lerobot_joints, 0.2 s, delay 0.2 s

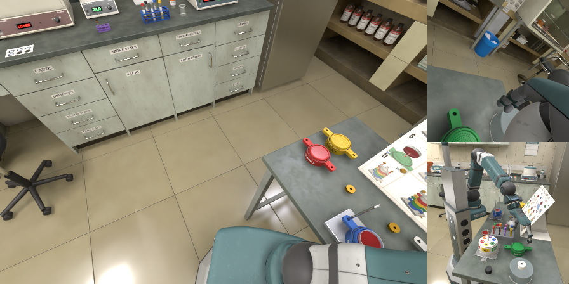R joints 97 20 99 24 0, 3 -589 918, -1 0 -100, -12 -99 0, 96, tips 15 -9 124, 21 102 125, 4 103 125. Torso joints 477. Base. Head 12 54. Camera 13 187 1419, 57 12 -81, 20 -98 0
{"j1.pos": 97.0, "j2.pos": 19.9, "j3.pos": 99.4, "j4.pos": 23.6, "j5.pos": -0.5, "grip.pos": 100, "thumb_x.pos": 15.5, "thumb_y.pos": -9.0, "thumb_z.pos": 123.5, "index_x.pos": 21.4, "index_y.pos": 102.1, "index_z.pos": 125.5, "middle_x.pos": 3.8, "middle_y.pos": 103.4, "middle_z.pos": 125.2, "t1.pos": 477.1, "forward.pos": 0.0, "left.pos": 0.0, "turn_left.pos": 0.0, "pan.pos": 11.7, "tilt.pos": 54.3}

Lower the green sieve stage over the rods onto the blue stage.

{"j1.pos": 97.1, "j2.pos": 19.9, "j3.pos": 99.3, "j4.pos": 23.7, "j5.pos": -0.5, "grip.pos": 100, "thumb_x.pos": 15.5, "thumb_y.pos": -9.2, "thumb_z.pos": 123.5, "index_x.pos": 21.4, "index_y.pos": 103.6, "index_z.pos": 125.7, "middle_x.pos": 3.8, "middle_y.pos": 103.6, "middle_z.pos": 125.2, "t1.pos": 477.1, "forward.pos": -7.3, "left.pos": 0.0, "turn_left.pos": -0.1, "pan.pos": 11.7, "tilt.pos": 54.3}
